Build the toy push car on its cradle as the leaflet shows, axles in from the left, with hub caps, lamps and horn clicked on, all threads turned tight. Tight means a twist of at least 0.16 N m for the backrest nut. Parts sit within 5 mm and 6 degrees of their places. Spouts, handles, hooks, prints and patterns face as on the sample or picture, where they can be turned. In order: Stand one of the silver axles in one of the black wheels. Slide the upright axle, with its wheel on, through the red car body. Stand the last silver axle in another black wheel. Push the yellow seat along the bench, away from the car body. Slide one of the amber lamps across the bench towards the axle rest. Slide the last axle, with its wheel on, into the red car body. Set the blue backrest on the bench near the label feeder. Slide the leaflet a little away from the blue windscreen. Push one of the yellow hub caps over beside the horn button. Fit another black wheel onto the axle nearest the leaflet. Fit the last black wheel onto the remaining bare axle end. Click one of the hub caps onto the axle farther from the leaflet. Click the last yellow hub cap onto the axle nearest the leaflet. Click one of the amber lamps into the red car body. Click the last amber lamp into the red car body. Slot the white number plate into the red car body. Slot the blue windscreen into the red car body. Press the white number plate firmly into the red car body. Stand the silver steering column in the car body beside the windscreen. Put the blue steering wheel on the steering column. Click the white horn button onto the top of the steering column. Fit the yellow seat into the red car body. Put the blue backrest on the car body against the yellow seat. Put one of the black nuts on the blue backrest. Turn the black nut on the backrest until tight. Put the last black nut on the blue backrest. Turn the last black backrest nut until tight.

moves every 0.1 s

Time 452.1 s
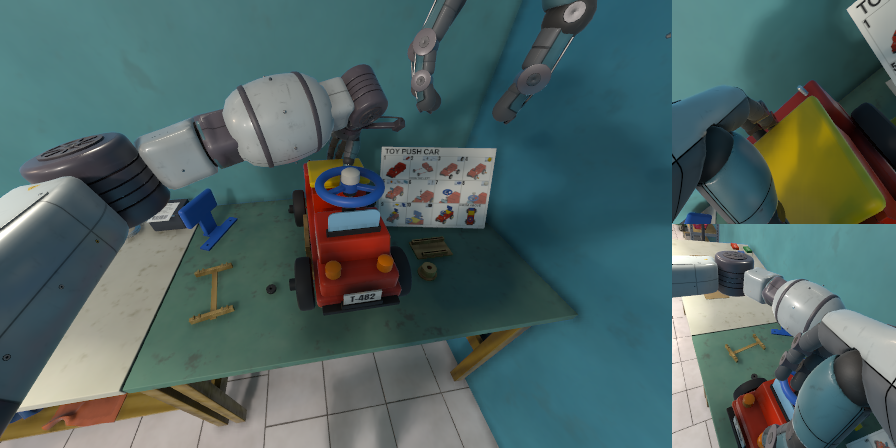C542 R538516316488597479419502559053t521521653i534595655m509594654e644548308 L508585404479598498515501401119t520520648i530363650m506365652e422546324 E491541

Lt499488502m501510501
hold
L499501500
L498503499500499499500
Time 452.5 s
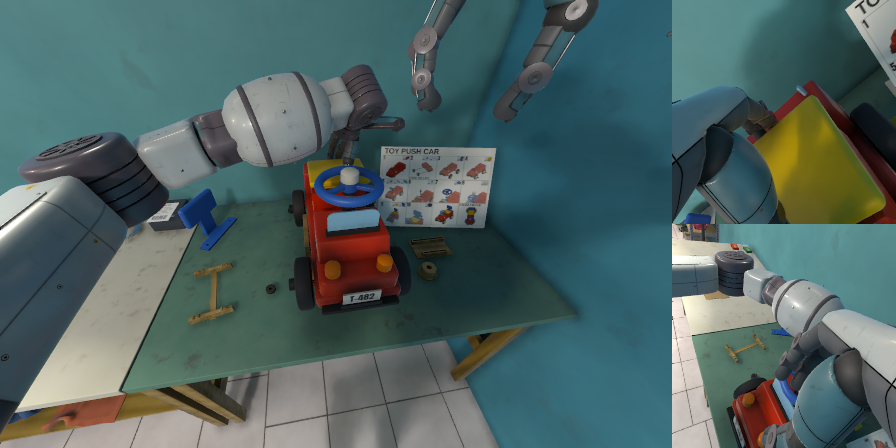C542 R538516316488597479419502559053t521521653i534595655m509594654e643547308 L507585404479598498515502401119t521519648i530363649m507364652e421546324 E491541

L498505499
L499504500
L500505500
L500505499
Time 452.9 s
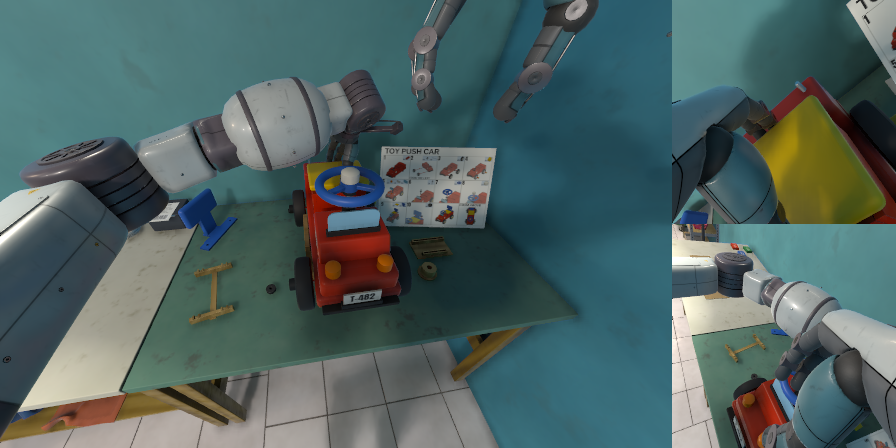C542 R538516316488597479419502559053t521521653i534595655m509594654e644547308 L507587404480598498516502401119t521519648i530363649m507364652e420547324 E491541

L500499500
hold
hold
Lt499490503i499517505
hold
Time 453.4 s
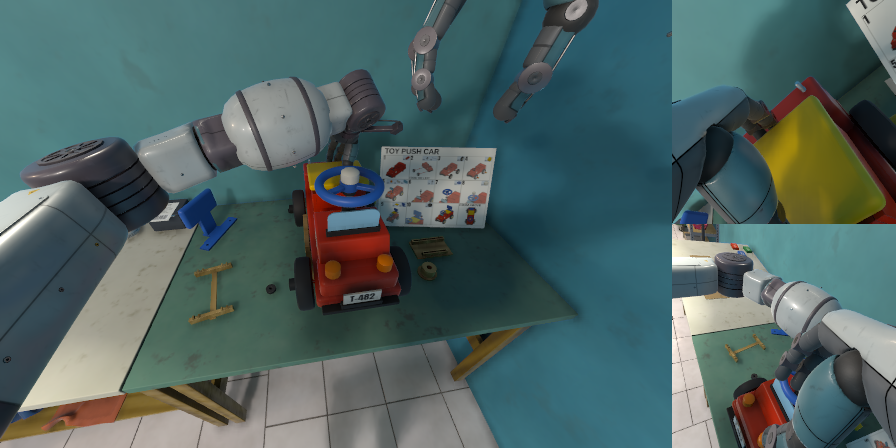C542 R538516316488597479419502559053t521521653i534595655m509594654e644547308 L507586404480598498516501401119t521519648i530363649m507364652e420547324 E491541

hold
hold
L500498499
L500497498
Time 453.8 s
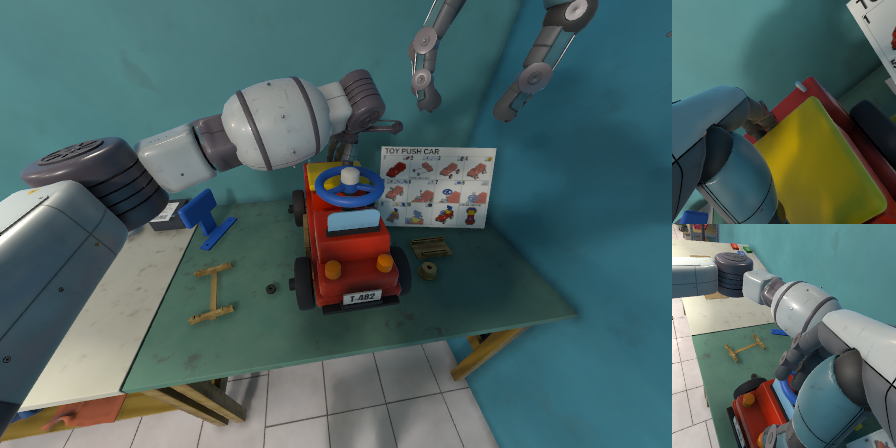C542 R538516316488597479419502559053t521521653i534595655m509594654e644547308 L507586404480598498516501401119t521521648i530364650m507365652e420547324 E491541

L500498499
L501500500
Lt500488503i498515504
L499501501
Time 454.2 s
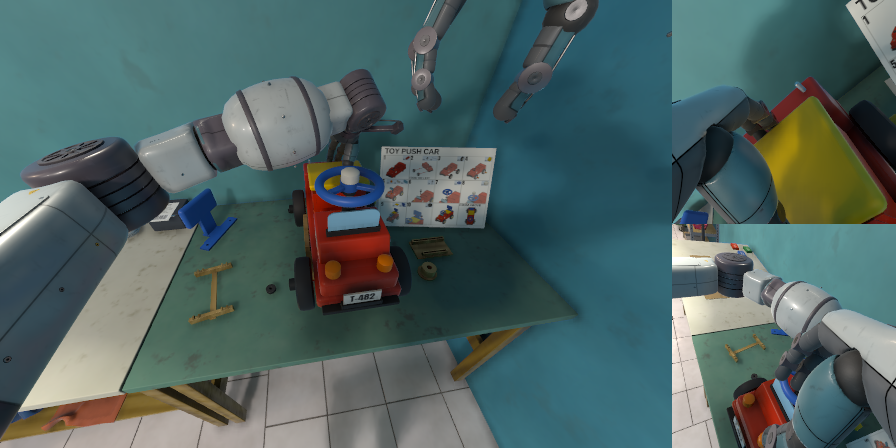C542 R538516316488597479419502559053t521521653i534595655m509594654e644547308 L507586404480598498516501401119t521521648i530365650m507365652e421547324 E491541

L498501500
L498501498
hold
L501500498
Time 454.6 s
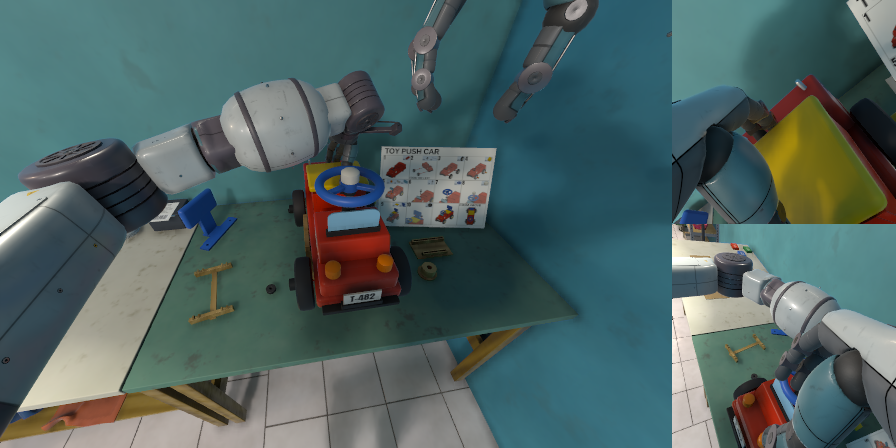C542 R538516316488597479419502559053t521521653i534595655m509594654e644547308 L507587404480598498515501401119t522521648i530364650m506365652e420548323 E491541

L502501499
L502502500
hold
L499500500
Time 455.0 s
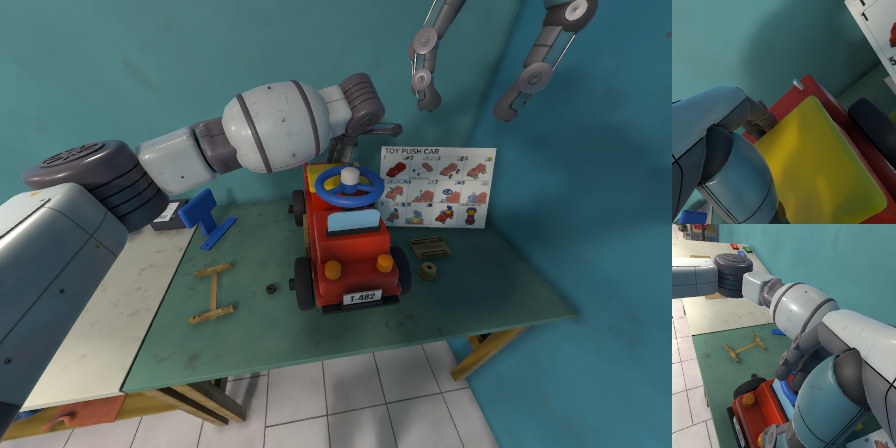C542 R538516316488597479419502559053t521521653i534595655m509594654e644547308 L507588404480598498515501401119t521521648i530364650m506365652e420548323 E491541

L499500500
L500501500
hold
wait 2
L500500500
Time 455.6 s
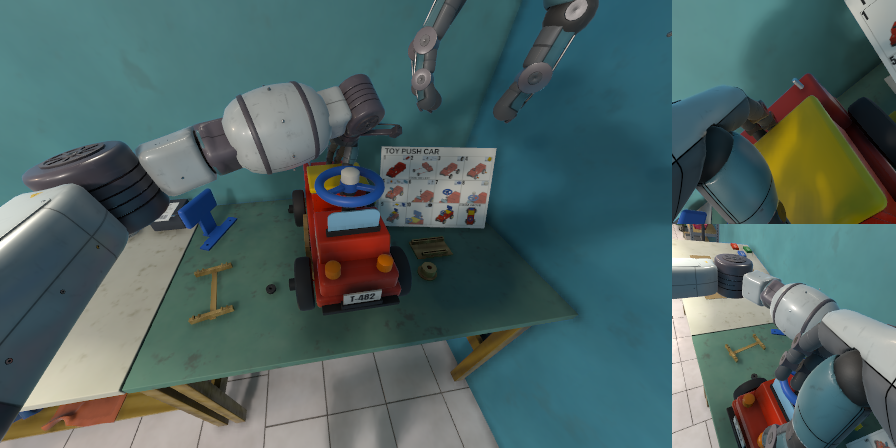C542 R538516316488597479419502559053t521521653i534595655m509594654e644547308 L507588404480598498516501401119t522521648i530364650m506365652e420549323 E491541

L500501500500499501500
hold
L501501500
hold
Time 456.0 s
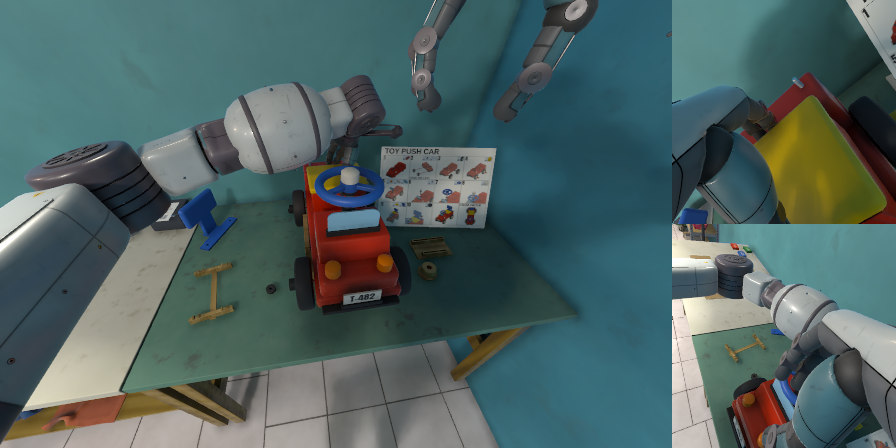C542 R538516316488597479419502559053t521521653i534595655m509594654e644547308 L507589404479598498516501401119t521521648i530364650m506365652e421549324 E491541

hold
Lt499490502i500514504
Lt499495501i500506502m500504501
Lt500501500i499500500m500499500
L500501500500500500500i499500500
Lt500501499i500500499m500500499
Lt500501499i500500499m500500499
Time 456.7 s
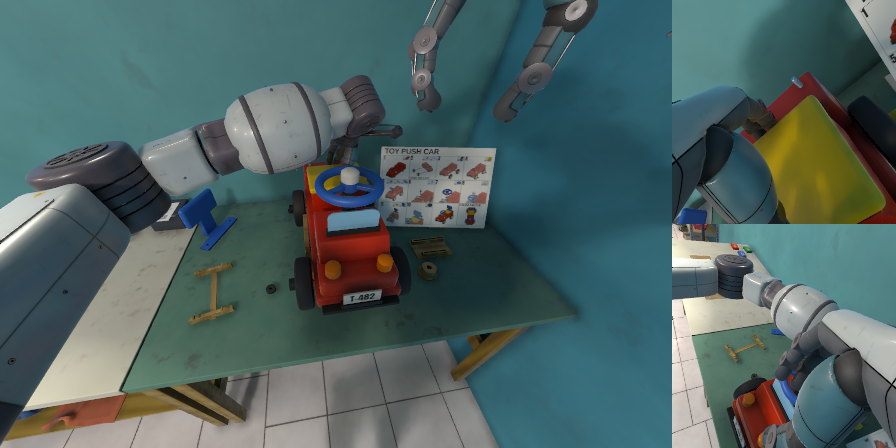C542 R538516316488597479419502559053t521521653i534595655m509594654e644547308 L507589404479598497516501401119t521523647i529362648m506363652e421549324 E491541

Lt500502498i500499499m500498498
Lt500505496i500494496m500493495
Lt502507495i500492495m500491494
Lt497504497i500494496m500494495
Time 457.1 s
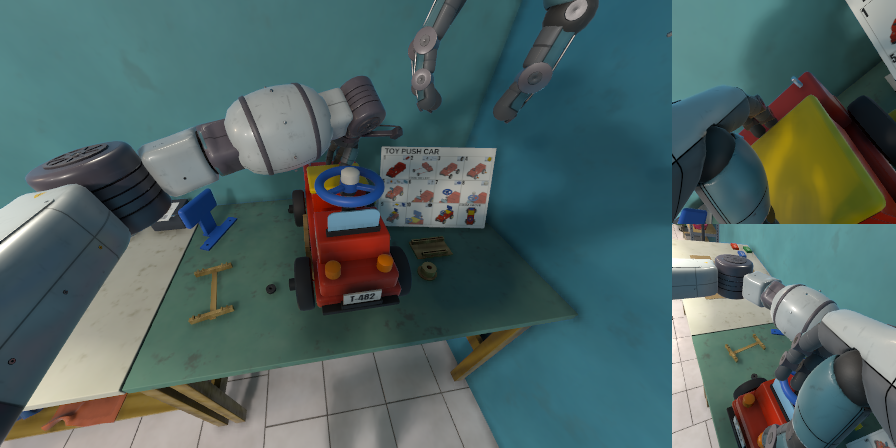C542 R538516316488597479419502559053t521521653i534595655m509594654e644547308 L507589404479598498516501401119t522529643i530356644m506356646e421549324 E491541

Lt500501499i500498499m500498498
Li500501501
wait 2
L500499500
L500491500
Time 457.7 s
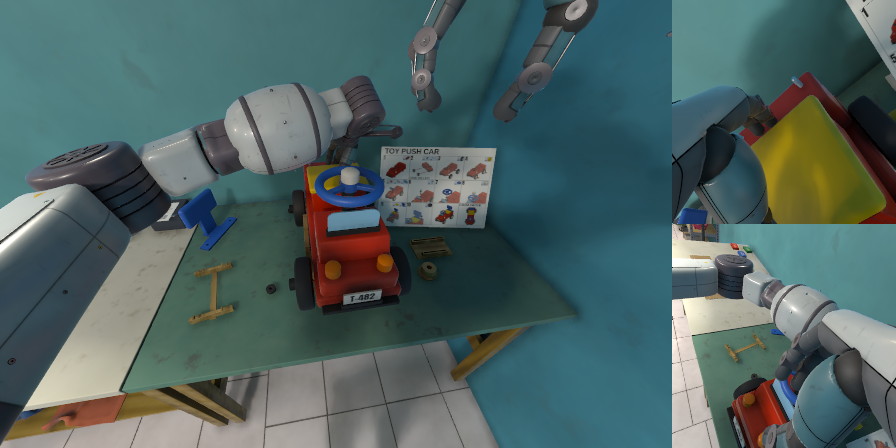C542 R538516316488597479419502559053t521521653i534595655m509594654e644547308 L507589404479598498516501401119t521528643i529356644m506355645e421549324 E491541

L500480500
L500476500500501499500
L500479500
L500487501
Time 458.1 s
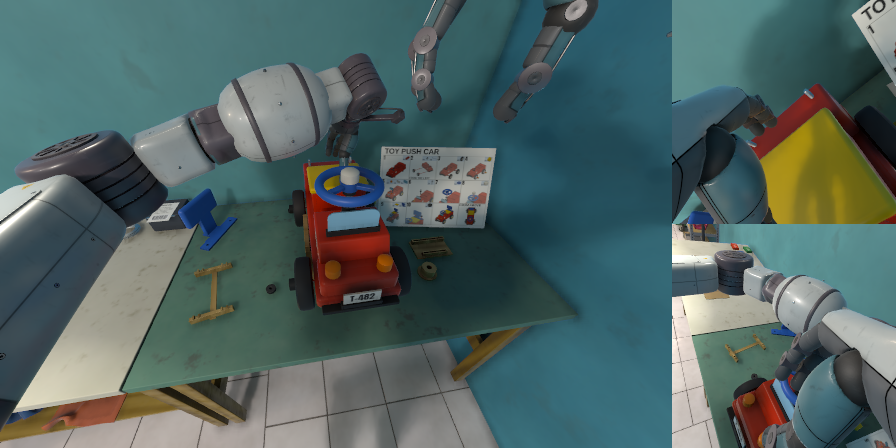C542 R538516316488597479419502559053t521521653i534595655m509594654e644548308 L507580404480598498515501401119t521528643i529356644m506355645e421545324 E491541

L500494501
L500499500
hold
hold
Lt500499501i501501501
